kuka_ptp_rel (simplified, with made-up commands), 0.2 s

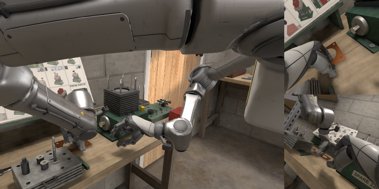R joints 57 22 -113 100 -44 -78 128, 505 123 62, 59 43 -69, 65 26 72, 12, tips 15 31 134, 17 70 135, 7 47 80, -11 44 72. L joints 65 57 -106 107 19 -43 104, 619 211 9, -6 -8 -99, -100 5 6, 5, tips 17 -35 122, 19 -65 123, 7 -48 69, -11 -46 62. Torso joints 691. Base. Camera 42 512 422, 64 -71 -29, -73 -68 6

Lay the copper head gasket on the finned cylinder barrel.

R: GRIP(11.7)
L: PTP_REL {A1 0.77, A2 0.10, A3 -0.28, A4 0.21, A5 1.63, A6 0.17, A7 -0.65}
L: GRIP(0.0)
